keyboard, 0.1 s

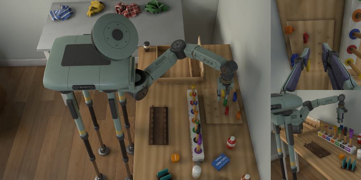R 412 1507 1162, 0 100 0, -100 0 7, 30. Base. Camera 1680, -5 77 63, 100 7 0

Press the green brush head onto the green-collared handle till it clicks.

> d11 f14 w13
